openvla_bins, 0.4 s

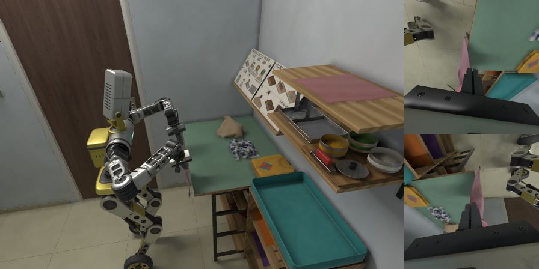R -89 176 1258, 22 57 79, -94 33 2, 2. L -129 55 1456, 32 90 29, 94 -33 -2, 1. Base. Camera 1826, -5 -85 -53

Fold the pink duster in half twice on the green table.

133 131 131 127 126 130 3 133 130 133 128 127 130 3 128 128 128
